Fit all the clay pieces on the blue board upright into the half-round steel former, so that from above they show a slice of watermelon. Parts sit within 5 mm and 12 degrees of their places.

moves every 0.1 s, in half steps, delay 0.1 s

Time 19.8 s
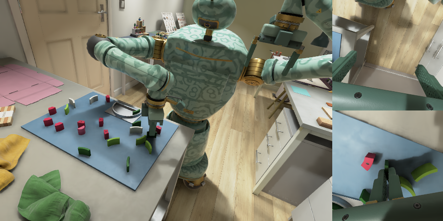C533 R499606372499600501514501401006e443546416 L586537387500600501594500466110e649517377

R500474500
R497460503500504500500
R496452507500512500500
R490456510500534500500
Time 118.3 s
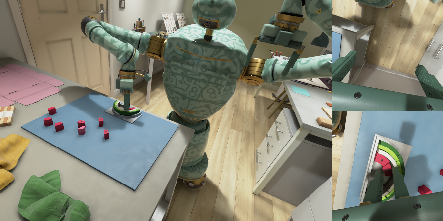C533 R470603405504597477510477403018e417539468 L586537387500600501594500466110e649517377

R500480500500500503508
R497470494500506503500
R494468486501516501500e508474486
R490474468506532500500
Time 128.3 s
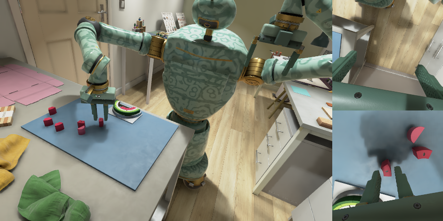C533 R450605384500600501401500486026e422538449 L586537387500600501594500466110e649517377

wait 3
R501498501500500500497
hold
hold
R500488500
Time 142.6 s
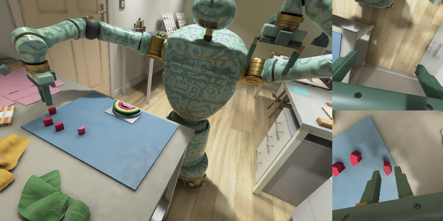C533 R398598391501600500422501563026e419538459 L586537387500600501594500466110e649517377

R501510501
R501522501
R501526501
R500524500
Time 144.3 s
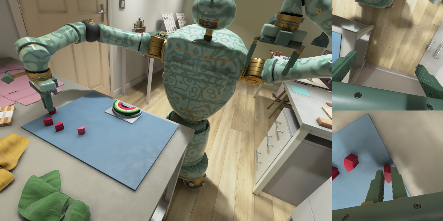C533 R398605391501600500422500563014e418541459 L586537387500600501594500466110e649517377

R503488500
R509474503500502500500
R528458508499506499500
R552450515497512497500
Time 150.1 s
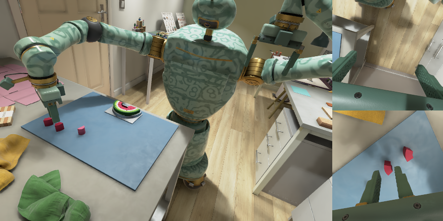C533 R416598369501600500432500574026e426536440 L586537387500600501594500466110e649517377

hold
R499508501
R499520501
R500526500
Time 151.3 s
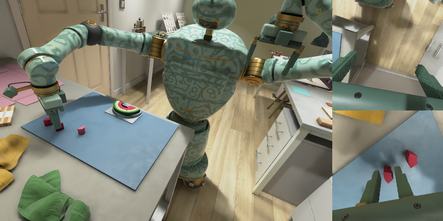C533 R416605369501600500432500573024e426540440 L586537387500600501594500466110e649517377

hold
hold
R500498500500500500497
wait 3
R500488503500502500500
R504474504500504500500
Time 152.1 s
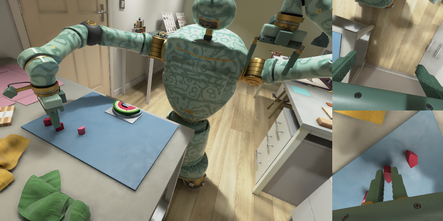C533 R416605369501600500432500573014e426539439 L586537387500600501594500466110e649517377

R519458515500516500500
R537450531500530500500
R558454549500548500500
R576466563500562500500
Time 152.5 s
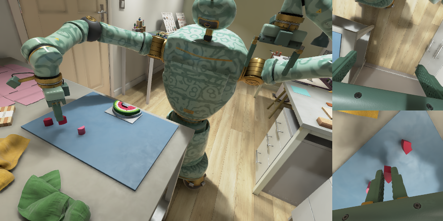C533 R420597372501600500441500581014e424536444 L586537387500600501594500466110e649517377

R583482567500568500500e482490558
R584494568501570499500
R586500570501570499500
R586500570501570499500
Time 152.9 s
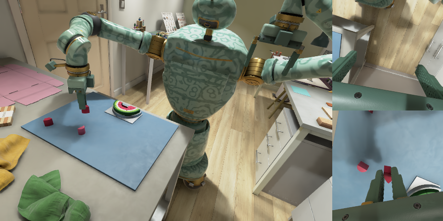C533 R439593388500600500492500600014e420534458 L586537387500600501594500466110e649517377

R586502570500572497500
R584504568500570497500
R581504566501566499500
R576504560501562499500
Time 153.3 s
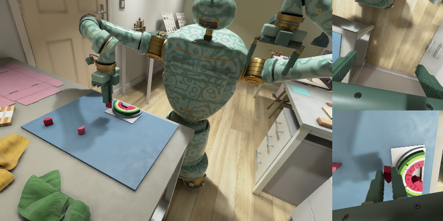C533 R455593401500600499537501593014e419536463 L586537387500600501594500466110e649517377

R553504543501544499500e497500503
R529504525501524499500e500496500
R513502510503510497500
hold
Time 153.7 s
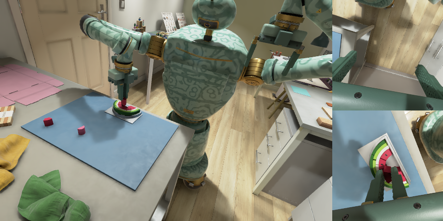C533 R466594410499600500565501576014e418537464 L586537387500600501594500466110e649517377

hold
hold
R500504503
R500510503
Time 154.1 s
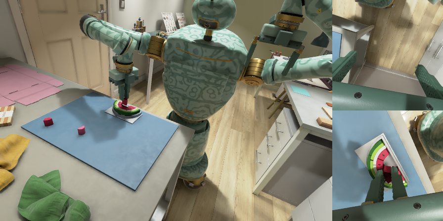C533 R467594410500600501566499575014e418537463 L586537387500600501594500466110e649517377

R501514501500502500500
R500518500500500500500
R500522500500494500500
R500522497499486499500
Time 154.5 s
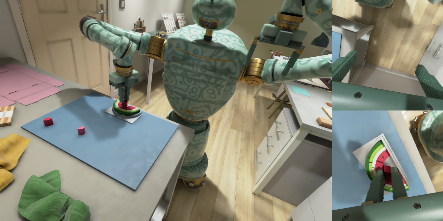C533 R466598410500600501566499575014e418538463 L586537387500600501594500466110e649517377

R500516494499478499500
R501510493500474500500
R501506496499480501500
R501506499499488501500
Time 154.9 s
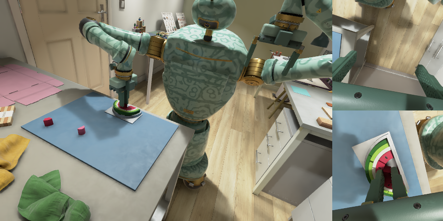C533 R467601409501600501553499585014e418540462 L586537387500600501594500466110e649517377

R501504501
R501502501500500500504
R500500500500500500500
hold
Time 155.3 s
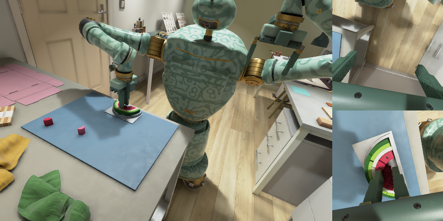C533 R467602409500600500551500586018e418540461 L586537387500600501594500466110e649517377

hold
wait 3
R501492501
R500482500500500500508
R496472499500494500500
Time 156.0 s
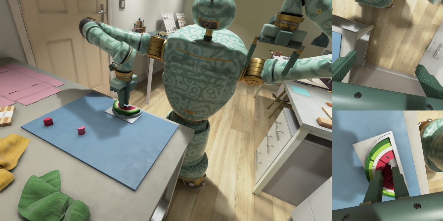C533 R467601409500600500550500586018e418540461 L586537387500600501594500466110e649517377

R491468497500482500500
R480476492500460500500
R470486485500440500500
R462494479500428500500e500490506
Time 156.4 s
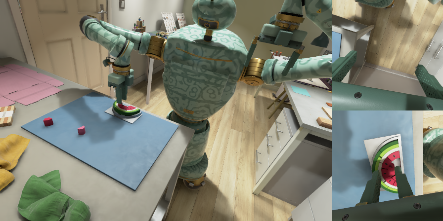C533 R463596407501600500531500595026e418538463 L586537387500600501594500466110e649517377

R460498478501422501500e500490503
R459498479499420501500e506490503
R459500479499420501500
R459500479499420501500
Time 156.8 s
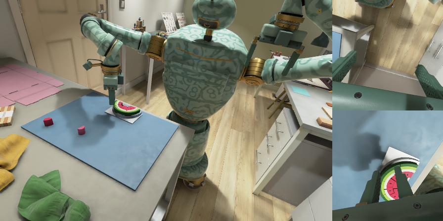C533 R455596402501600500474500596026e419536464 L586537387500600501594500466110e649517377

R462500479500420500500
R460498478500420500500
R459498479499420501500
R459498479499420501500
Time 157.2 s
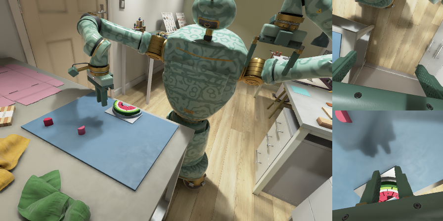C533 R446596397501600501424500565026e419535464 L586537387500600501594500466110e649517377

R460498478499420501500
R460498478499420501500e506486491
R459498479499420501500
R460498481500420500500
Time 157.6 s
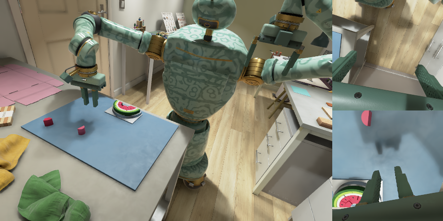C533 R437596393501600500401501511026e419533462 L586537387500600501594500466110e649517377

R460500481500420500500
R460500478499420501500
R460498478499420501500
R460498478501420501500
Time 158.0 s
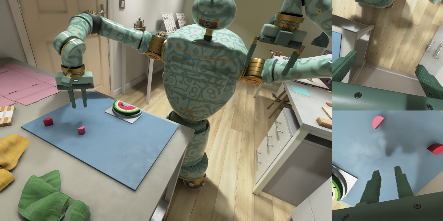C533 R428596388501600500412501452026e420532459 L586537387500600501594500466110e649517377

R460500481500422500500e503504480
R459500479499420501500e500508483
R459498479499420501500
R460498478500420500500
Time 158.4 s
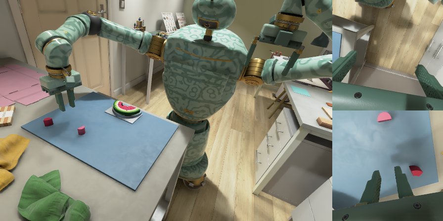C533 R419596383501600500453500412026e421533455 L586537387500600501594500466110e649517377

R460500478500420500500
R459504479499420501500
R459506479499420501500
R463506481500422500500
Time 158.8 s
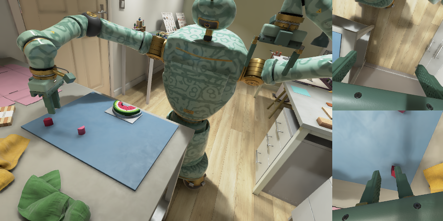C533 R410596378501600500511500401026e423533449 L586537387500600501594500466110e649517377

R467508482499430501500
R476506488499452501500
R484502493499472501500
R494500497
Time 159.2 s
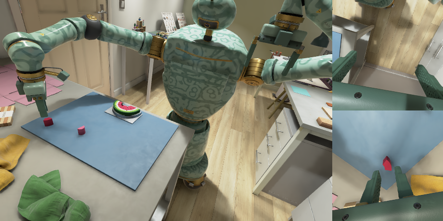C533 R404598375501600500553499416026e425535443 L586537387500600501594500466110e649517377

hold
R501500501500500500500
hold
hold
R500508500
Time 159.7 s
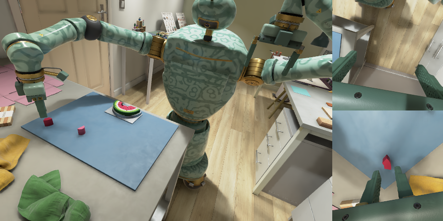C533 R404598374501600500555499416026e425535443 L586537387500600501594500466110e649517377

R500518500
R500524500
R500524503
R500518503
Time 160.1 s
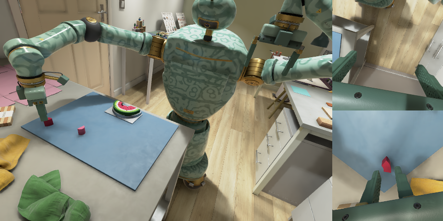C533 R404602374501600500555499416026e425537442 L586537387500600501594500466110e649517377

R501510501
R500504500
hold
hold
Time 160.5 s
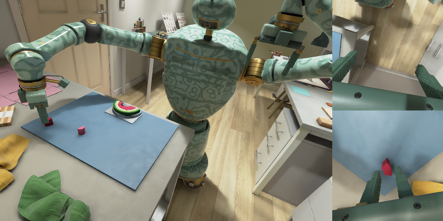C533 R403605374501600500555499416026e424538442 L586537387500600501594500466110e649517377

R501498501500500500486
hold
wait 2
R500500500500500500497
hold
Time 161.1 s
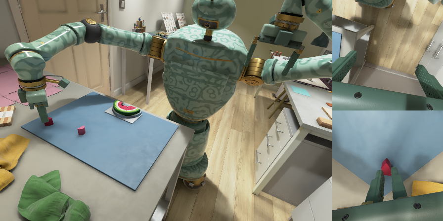C533 R403605374501600500555499416014e424538442 L586537387500600501594500466110e649517377

hold
hold
R501488501
R504474504500504500500
R519458513500518500500
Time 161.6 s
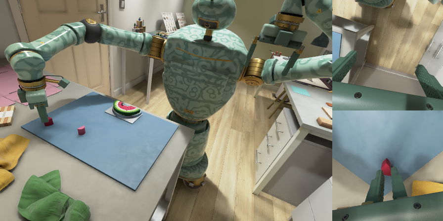C533 R404603374501600500554499416014e425537443 L586537387500600501594500466110e649517377

R537448522497534500500
R556454535496554499500
R570466543494570497500
R577482547493578499500e485490569
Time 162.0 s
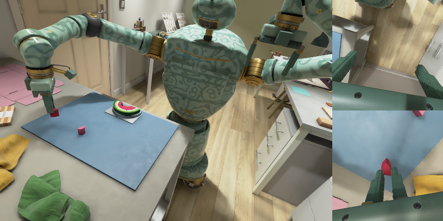C533 R411595379501600498532498405014e423533450 L586537387500600501594500466110e649517377

R578494549493580499500e486500560
R581498549493580499500
R578500549493580501500
R578500549493580501500
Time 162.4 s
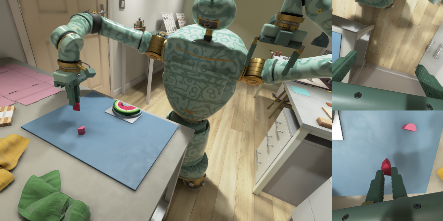C533 R428593389498600493475493404014e419533464 L586537387500600501594500466110e649517377

R578498549493580501500
R577498550494580503500
R575500552496580504500
R578502552497580506500e505486477
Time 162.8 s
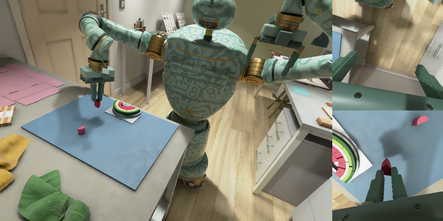C533 R444592399490599491425487435014e418534469 L586537387500600501594500466110e649517377

R578504552499580507500e508480463
R574506550500576506500e511482455
R567506546500568506500
R548504533500550503500
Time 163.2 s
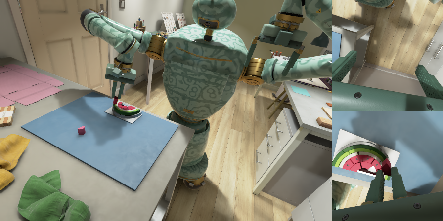C533 R460593410481598498403481487014e420531462 L587537387500600501594500466110e649517377

R528502520500528500500
R513502510501512499500
hold
hold
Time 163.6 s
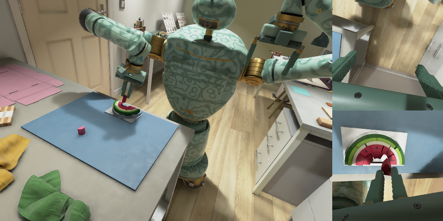C533 R467594415479598503403479512014e421530456 L586537387500600501594500466110e649517377

hold
R500504500497500500500
R501510499
R501514499497500500500
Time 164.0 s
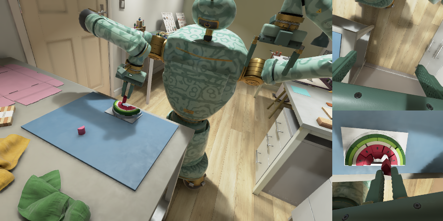C533 R467595415479598502403479513014e421531456 L586537387500600501594500466110e649517377

R500516500499498499500
R497514500500484500500
R496510499500472500500
R496512499500480500500
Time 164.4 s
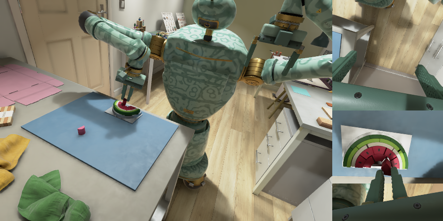C533 R467598414479598500402480505014e421532456 L586537387500600501594500466110e649517377

R499516499
R500518500
R500516503
R499510501
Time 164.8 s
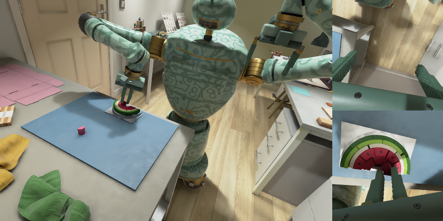C533 R466602414480598499402480499014e420534456 L586537387500600501594500466110e649517377

R500504500499500501504
hold
R501500501
hold
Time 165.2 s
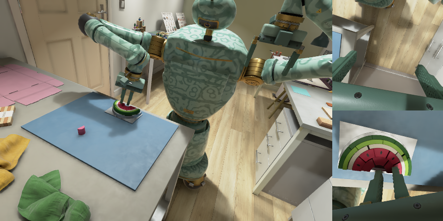C533 R466603414479598498402479499018e420535456 L586537387500600501594500466110e649517377

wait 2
R501490501501500499500
R500480500504500499505
R493470493504504499500
R486466480500510497500
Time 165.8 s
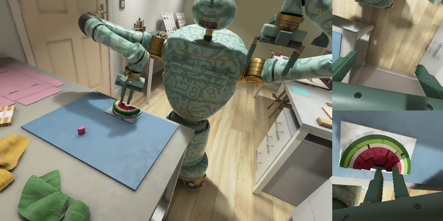C533 R466601414480598500402480499020e421534456 L586537387500600501594500466110e649517377

R468474452499520493500
R453486426500530492500e504496487
R442494407500536489500e507496476
R440498402497538489500
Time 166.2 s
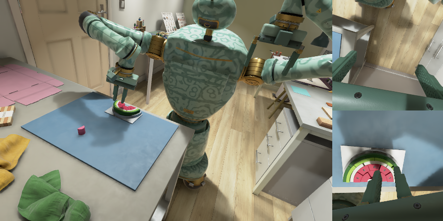C533 R460596404485599503402484513023e421533456 L586537387500600501594500466110e649517377

R437504399494540489500
R437508399493540490500
R441510403493538490500
R447508411493534490500
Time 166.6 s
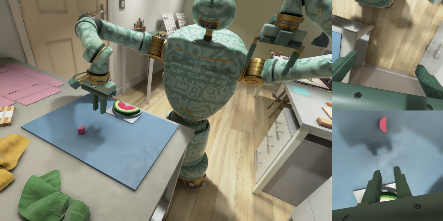C533 R447596383495600504409494541023e423534447 L586537387500600501594500466110e649517377

R461506437494524494500
R478504465496512499500
R491502486497506500500
hold
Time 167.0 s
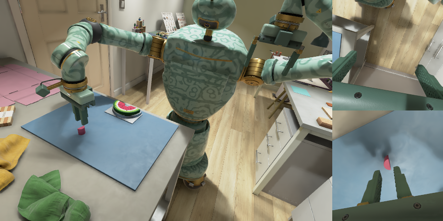C533 R438598369501600501418500557023e426537439 L586537387500600501594500466110e649517377

R501500501499500501500
R501500501
R499500501
R499510501
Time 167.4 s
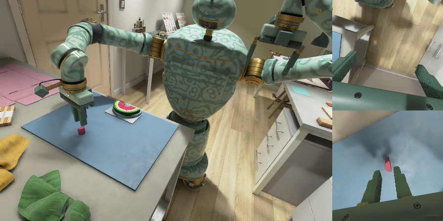C533 R438598368500600500419500558023e426537439 L586537387500600501594500466110e649517377

R501520501
R501524501
R500524500
R500518500
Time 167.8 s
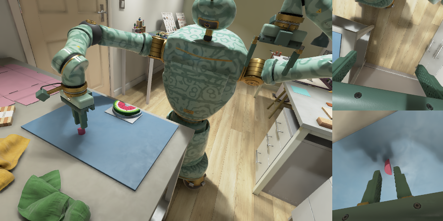C533 R438602368500600500419500558023e426539438 L586537387500600501594500466110e649517377

R500510500
R501504501
hold
hold
